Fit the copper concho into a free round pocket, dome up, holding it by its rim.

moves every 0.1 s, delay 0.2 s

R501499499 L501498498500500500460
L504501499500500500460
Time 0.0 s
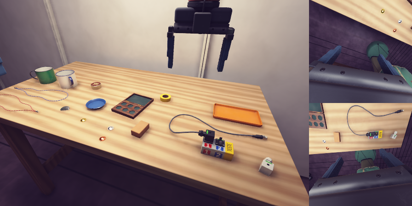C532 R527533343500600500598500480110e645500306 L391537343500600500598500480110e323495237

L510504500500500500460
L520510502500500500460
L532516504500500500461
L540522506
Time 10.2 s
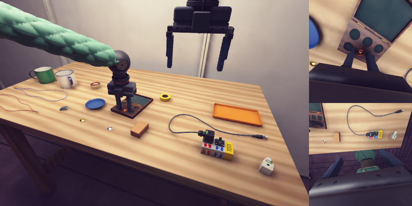C532 R526533342500600500598500480110e644499306 L467601395500600500598500480031e372490332

L501496499
L501491499
L501481499
L501470498
L501461498
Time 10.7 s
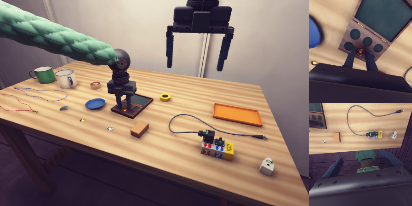C532 R526533342500600500598500480110e644499305 L467598395500600500598500480031e371489331

L500459499
L501463499
L501470499e502496498
L501478499e502499501
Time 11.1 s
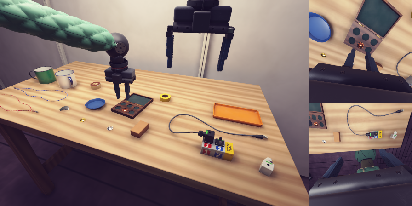C532 R526533342500600500598500480110e644499306 L467582395501600500598499480031e370484326

L500485499
L500491499
hold
hold
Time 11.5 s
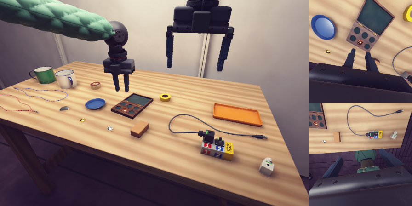C532 R526533343500600500598500480110e644499306 L467576395500600500598499480031e369483324

hold
hold
hold
hold
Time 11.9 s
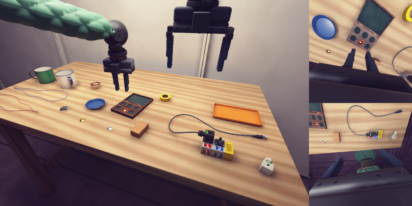C532 R526533342500600500598500480110e644499306 L467576395500600500598500480031e369483324

hold
hold
hold
hold
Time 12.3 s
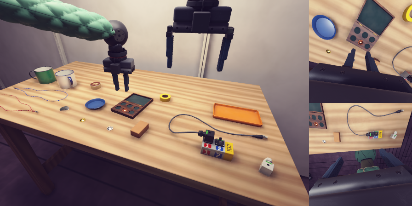C532 R526533342500600500598500480110e644499306 L467576395500600500598500480031e369483324

hold
hold
hold
hold
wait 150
done
